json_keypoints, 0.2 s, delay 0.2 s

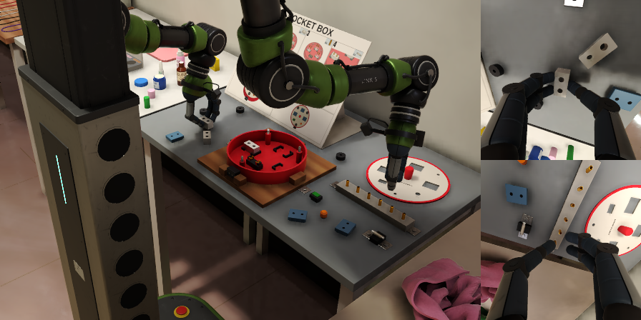R 428 -333 108, 6 4 -100, 86 50 7, 15, tips 0 -17 146, 12 15 146, -12 15 146. L 344 250 34, 23 2 -97, -97 -7 -23, 16, tips 0 17 145, 12 -16 146, -12 -16 146. Base. Camera -493 -922 836, 53 65 -55, 77 -63 1
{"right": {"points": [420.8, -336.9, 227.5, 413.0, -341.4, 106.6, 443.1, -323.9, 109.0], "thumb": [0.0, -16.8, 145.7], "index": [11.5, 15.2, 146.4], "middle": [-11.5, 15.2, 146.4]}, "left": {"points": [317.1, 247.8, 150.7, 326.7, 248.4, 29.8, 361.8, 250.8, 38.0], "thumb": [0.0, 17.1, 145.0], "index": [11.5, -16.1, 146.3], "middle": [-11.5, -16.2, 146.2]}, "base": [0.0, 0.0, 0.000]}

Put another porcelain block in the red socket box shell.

{"right": {"points": [420.7, -336.9, 227.5, 412.9, -341.4, 106.6, 442.9, -323.9, 109.1], "thumb": [0.0, -16.7, 145.0], "index": [11.5, 15.6, 146.6], "middle": [-11.5, 15.6, 146.6]}, "left": {"points": [318.1, 167.4, 191.6, 336.7, 166.7, 72.5, 357.7, 167.9, 77.8], "thumb": [0.0, 9.5, 141.9], "index": [11.5, -10.4, 144.3], "middle": [-11.5, -10.6, 144.2]}}
